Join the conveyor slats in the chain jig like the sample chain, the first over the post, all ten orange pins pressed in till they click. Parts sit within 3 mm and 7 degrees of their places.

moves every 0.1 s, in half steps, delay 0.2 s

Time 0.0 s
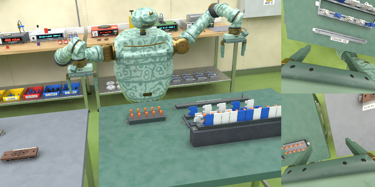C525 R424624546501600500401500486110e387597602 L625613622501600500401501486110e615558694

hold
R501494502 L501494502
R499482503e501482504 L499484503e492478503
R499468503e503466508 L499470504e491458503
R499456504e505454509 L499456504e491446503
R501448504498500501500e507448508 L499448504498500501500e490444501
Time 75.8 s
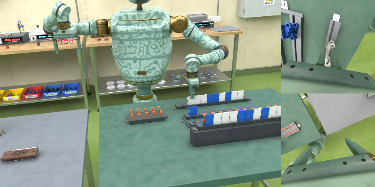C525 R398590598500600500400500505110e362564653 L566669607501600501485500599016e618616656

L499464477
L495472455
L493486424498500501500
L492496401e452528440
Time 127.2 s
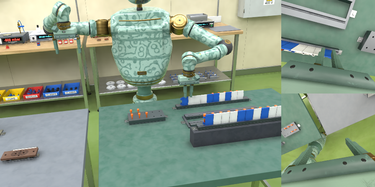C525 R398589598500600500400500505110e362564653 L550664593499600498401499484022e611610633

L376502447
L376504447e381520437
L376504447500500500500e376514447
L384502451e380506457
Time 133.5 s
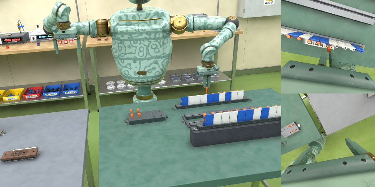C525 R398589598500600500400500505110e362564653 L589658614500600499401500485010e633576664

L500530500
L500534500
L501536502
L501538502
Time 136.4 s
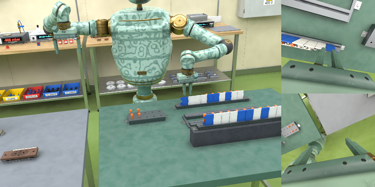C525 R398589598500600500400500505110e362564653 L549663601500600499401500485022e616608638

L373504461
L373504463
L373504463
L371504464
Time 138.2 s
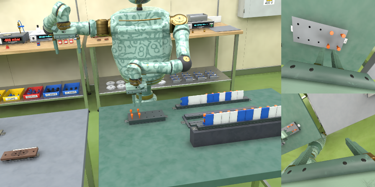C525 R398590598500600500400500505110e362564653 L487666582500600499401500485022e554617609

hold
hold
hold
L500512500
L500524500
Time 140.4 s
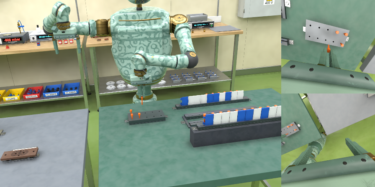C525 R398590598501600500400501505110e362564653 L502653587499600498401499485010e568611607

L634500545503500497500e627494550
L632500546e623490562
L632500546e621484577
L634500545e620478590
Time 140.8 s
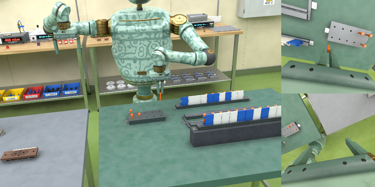C525 R398590598501600500400501505110e362564653 L529653596500600498401499485010e594610617

L636500545502500499500e613468603
L634502545
L632500546
L625500544
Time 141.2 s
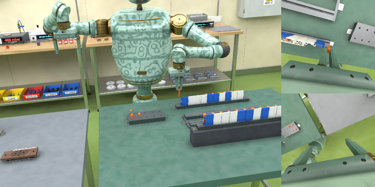C525 R399589598501600500400501505110e362564653 L554653604500600499401499485010e618603638

L612502538
L582512525
L553518512
L525514504
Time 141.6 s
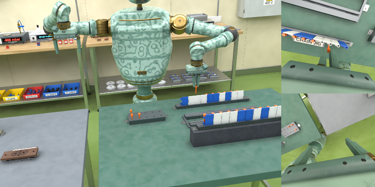C525 R399589598500600500400500505110e362564653 L578654612500600499401500485010e631586658

hold
hold
hold
hold
hold
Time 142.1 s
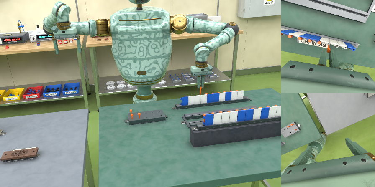C525 R398590598500600500400500505110e362564653 L580656612501600499401500485010e632583660

L498500501
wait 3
L500504500498500501500
L501510502496500499500
L501516502
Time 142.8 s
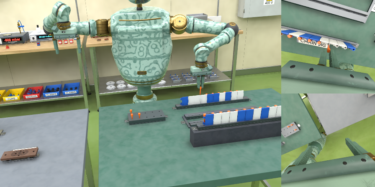C525 R398590598500600500400500505110e362564653 L580656612500600498401500485010e632584660

L499520503
L500526500
L500530500
L500534500
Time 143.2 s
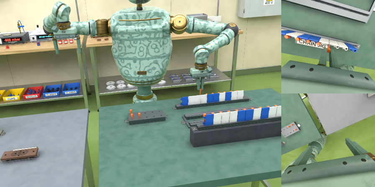C525 R398589598500600500400500505110e362564653 L580660612501600497401500485010e632585660

L500534500
L500536500
L499540503
L501534502
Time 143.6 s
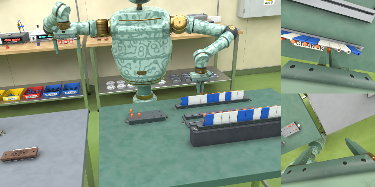C525 R398590598500600500400500505110e362564653 L580668612501600496401501485010e631589659

L501522502
L501512502
L501500502
L501498502
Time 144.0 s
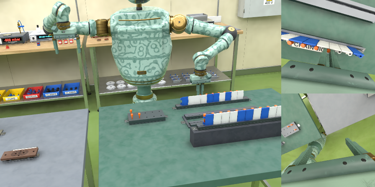C525 R398590598501600500400501505110e362564653 L579668612501600496401501485010e630590659

L499496503503500501512
hold
hold
hold
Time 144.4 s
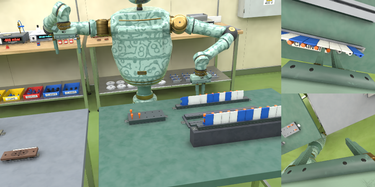C525 R398589598500600500400500505110e362564653 L579668612501600497401500485022e631590659

L500482500
L495464498
L472466486
L443482475
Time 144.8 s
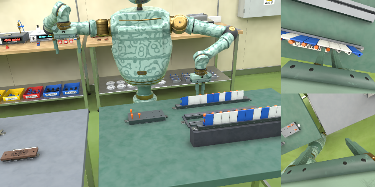C525 R398589598500600500400500505110e362564653 L579663612501600497401500485022e631588659

L412496458
L389502447
L374504441
L372504442
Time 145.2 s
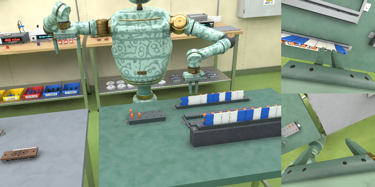C525 R399589598500600500400500505110e362564653 L562663604500600498401500485022e622603645

L372504440
L372504442
L372504442
L372504442e377520432
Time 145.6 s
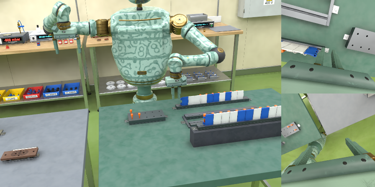C525 R398589598500600500400500505110e362564653 L532664590501600498401500485022e599615624

L372504442e371514445
L372504442e371506455
L379504444e372496466
L390504449e378492478
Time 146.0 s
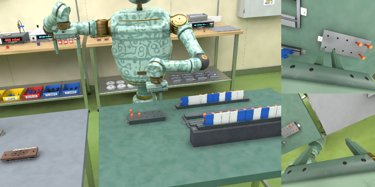C525 R398589598500600500400500505110e362564653 L508665579501600499401501485022e572617611

L415502461499498503500
L445502474
L475502488499500503500
L494502496
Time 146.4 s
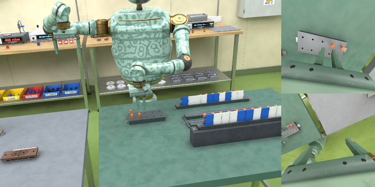C525 R398590598500600500400500505110e362564653 L489665570501600499401500484022e551614608

hold
hold
hold
hold
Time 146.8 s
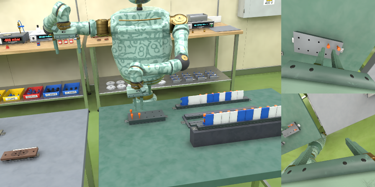C525 R398590598500600500400500505110e362564653 L489666570500600499401500484022e550614608

L500512500
L500524500
L501530502
L501526502
L500516500
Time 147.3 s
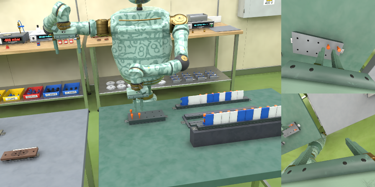C525 R398590598500600500400500505110e362564653 L489670570500600499401500484022e550616609

L500508500500500500478
hold
hold
hold
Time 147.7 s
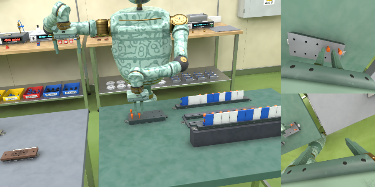C525 R398590598500600500400500505110e362564653 L489672570500600499401500484010e549617610

L503498501
L503482501
L501462502
L500434500
L505418502
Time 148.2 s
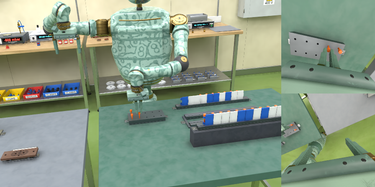C525 R398590598500600500400500505110e362564653 L489668570500600499401500484010e550616609

L525428512
L549450526
L579474541
L603490554
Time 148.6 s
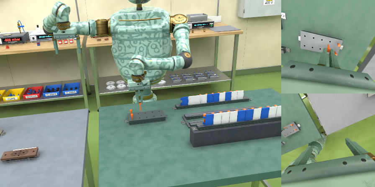C525 R398590598501600500400501505110e362564653 L494654572500600498401499484010e558610605

L618500561e623508532
L621502564e622506543
L619502565e619498552
L619500563e616492562
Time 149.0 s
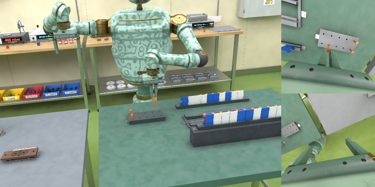C525 R398590598501600500400501505110e362564653 L519653586499600498401499484010e583611611

L619500565504500499500e614486573
L619502565e609480583
L619502563e604470595
L618502561e599458604
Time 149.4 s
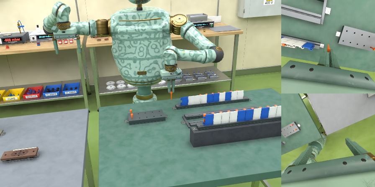C525 R398590598501600500400501505110e362564653 L544653599500600498401499485010e607608627

L610502557
L598504551
L572510532
L546518516
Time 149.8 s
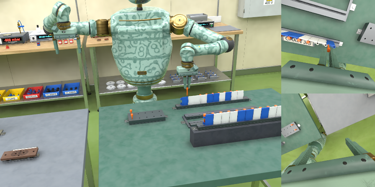C525 R399589598500600500400501505110e362564653 L564653609500600499401500485010e625598648

L523514505
hold
hold
hold
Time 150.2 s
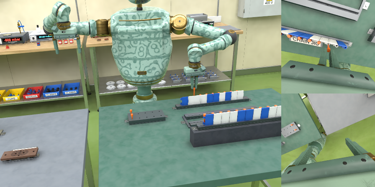C525 R398590598500600500400500505110e362564653 L570656611500600499401500485010e628593653

L498506501498500501500
L499512503
L501516502498500501500
L501518502
L500524500
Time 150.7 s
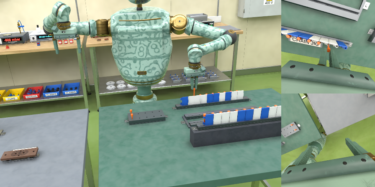C525 R398590598500600500400500505110e362564653 L570657611500600498401500485010e628594654

L500530500
L500534500
L500536500
L500540500
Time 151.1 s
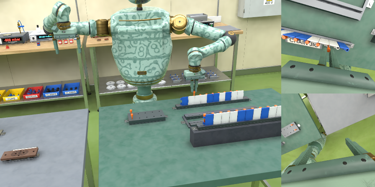C525 R398589598500600500400500505110e362564653 L570664611500600498401500485010e628596654

L501546502
L501538502
L501526502
L501514504
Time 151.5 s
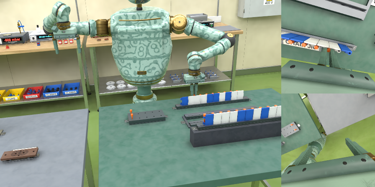C525 R398589598500600500400500505110e362564653 L570668611500600496401500485010e627599654

L501502504
L501500502
L501498502503500501512
hold
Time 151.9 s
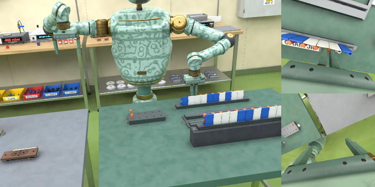C525 R398590598500600500400500505110e362564653 L570668611500600497401499485010e627598654

hold
hold
hold
hold
L498482501
